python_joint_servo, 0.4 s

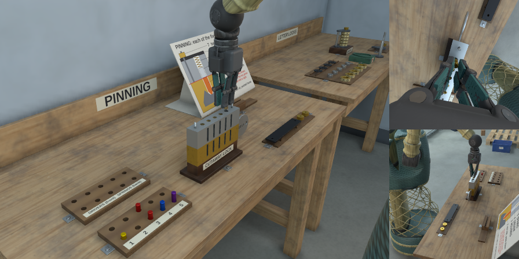R joints 169 5 -28 118 1 -50 -100, 542 -479 194, 0 0 -100, -94 33 0, 11. Torso joints 500. Camera 303 390 564, 32 -83 -46, -94 -35 -1
arm.servo_j([2.941, 0.089, -0.496, 2.055, 0.017, -0.871, -1.749])
arm.gripper.move(0.011)
torso.move(0.500)

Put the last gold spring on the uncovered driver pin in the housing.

arm.servo_j([2.932, 0.095, -0.495, 2.062, 0.015, -0.853, -1.748])
arm.gripper.move(0.008)
